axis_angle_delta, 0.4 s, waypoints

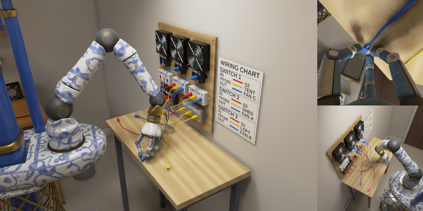R 387 -108 23, -33 -31 -89, 73 -68 -3, 15, tips 0 -30 147, 7 4 147, -8 4 147. Base. Camera 179 -1123 771, 23 87 -44, 96 -28 -4

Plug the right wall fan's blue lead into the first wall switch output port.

position: 0.0 0.0 -1.0; rotation: 0.25 -0.96 0.08 0.2; gripper: 1.6; thumb: 0.0 0.0 0.0; index: 0.2 0.1 0.0; middle: 0.1 0.0 0.0
base: 0.0 0.0 0.0
